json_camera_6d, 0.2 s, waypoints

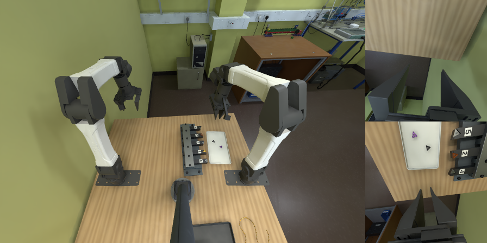R 187 -22 670, -3 58 82, -99 10 -11, 20. L -294 -70 711, -2 56 83, -100 -1 -2, 75. Camera 637, 0 -60 -80
{"right": {"position": [0.187, -0.022, 0.670], "rotation": [0.146, 0.811, -0.566, -0.989, 0.100, -0.111], "gripper": 0.020}, "left": {"position": [-0.294, -0.070, 0.711], "rotation": [0.007, 0.830, -0.558, -1.000, -0.007, -0.024], "gripper": 0.075}}

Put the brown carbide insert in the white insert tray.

{"right": {"position": [0.152, 0.007, 0.668], "rotation": [0.194, 0.800, -0.568, -0.980, 0.136, -0.145], "gripper": 0.020}, "left": {"position": [-0.294, -0.070, 0.711], "rotation": [0.007, 0.830, -0.558, -1.000, -0.007, -0.024], "gripper": 0.075}}
